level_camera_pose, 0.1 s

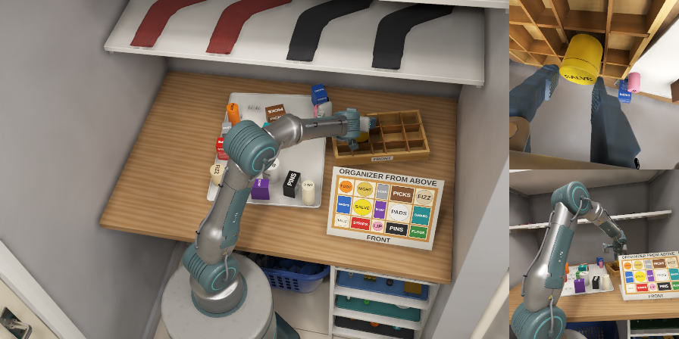R 196 1418 1265, 17 71 69, -97 0 24, 55. Base. Camera 1526, -7 79 61, 100 9 0
R549855566517571569403500524055 B500500500

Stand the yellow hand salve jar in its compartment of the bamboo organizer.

R549858566517570569403500524053
